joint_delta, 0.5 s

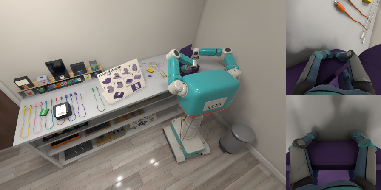R joints 93 51 -82 90 -85 83 80, 522 -194 16, 2 -4 -100, -92 38 -3, 109, tips 0 -60 123, 61 0 123, 0 62 123, -61 0 123. L joints 119 14 -102 95 81 -87 -10, 468 10 37, 55 36 -75, 24 80 55, 14, tips 0 9 120, 9 0 120, 0 -17 118, -14 0 119. Torso joints 298. Base. Camera -615 736 973, 66 -19 -73, -28 -96 0

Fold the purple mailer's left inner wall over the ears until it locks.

R496490486502479494517486t500500501i499500500m500495502r505500502 L492452465483466489516486t500475478i465500463m500529478r533500470 T498 B500500500
